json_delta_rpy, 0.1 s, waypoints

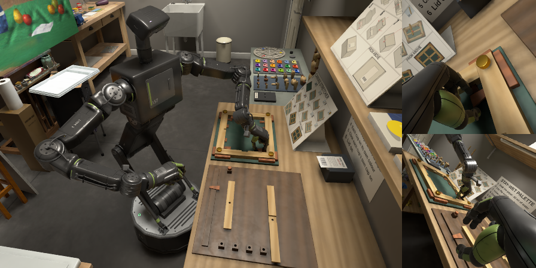R 384 -222 151, 8 50 -86, 14 85 51, 36, tips 15 22 124, 24 72 125, 6 72 125, -10 40 66, -22 39 59. L 498 267 36, -2 5 -100, -79 -61 -1, 15, tips 15 -26 125, 15 -68 126, 6 -43 69, -10 -41 61, -21 -40 56. Base. Camera 933 -697 926, -52 60 -61, 77 64 -3

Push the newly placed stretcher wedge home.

{"right": {"position": {"x": -0.1, "y": 0.3, "z": 0.1}, "rotation": {"roll": 0.1, "pitch": 0.0, "yaw": 0.0}, "grip": 0.38, "thumb": {"thumb_x": -0.1, "thumb_y": 0.1, "thumb_z": 0.0}, "index": {"index_x": 0.1, "index_y": 0.2, "index_z": 0.0}, "middle": {"middle_x": 0.0, "middle_y": 0.6, "middle_z": 0.0}, "ring": {"ring_x": -0.1, "ring_y": 0.1, "ring_z": 0.1}, "little": {"little_x": 0.2, "little_y": 0.0, "little_z": 0.0}}, "left": {"position": {"x": -10.2, "y": 4.5, "z": 0.0}, "rotation": {"roll": 0.0, "pitch": 0.0, "yaw": -0.5}, "grip": 0.20, "thumb": {"thumb_x": 0.1, "thumb_y": 2.6, "thumb_z": 0.0}, "index": {"index_x": -0.1, "index_y": -2.5, "index_z": 0.0}, "middle": {"middle_x": 0.0, "middle_y": 0.0, "middle_z": 2.0}, "ring": {"ring_x": 0.0, "ring_y": 0.0, "ring_z": 2.0}, "little": {"little_x": 0.0, "little_y": 0.0, "little_z": 2.0}}, "base": {"forward": 0.1, "left": -0.4, "turn_left": 0.0}}
